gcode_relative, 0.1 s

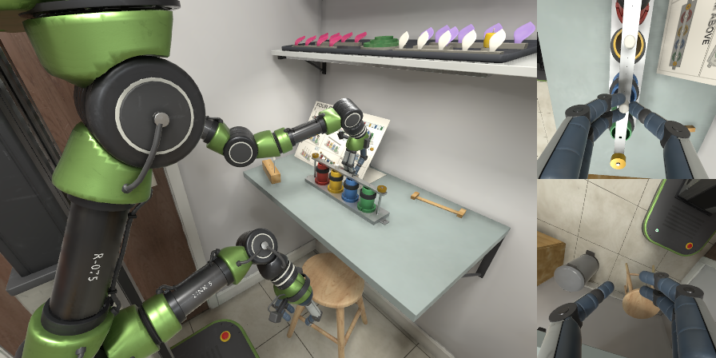R 273 -272 859, 10 -3 -99, -47 88 -8, 34, tips 0 -26 146, 12 25 146, -12 25 147. L 728 -25 1001, -1 2 -100, 100 -1 -1, 2, tips 0 11 145, 12 -10 146, -12 -8 146. Base. Camera 51 -568 1484, 43 74 -52, 84 -54 -8

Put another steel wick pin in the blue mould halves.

T1 G91 G1 X0.0 Y0.0 Z0.0 A0.0 B0.0 C0.0 S33.9
T2 G91 G1 X-0.1 Y0.1 Z-2.7 A0.1 B0.1 C0.0 S0.0
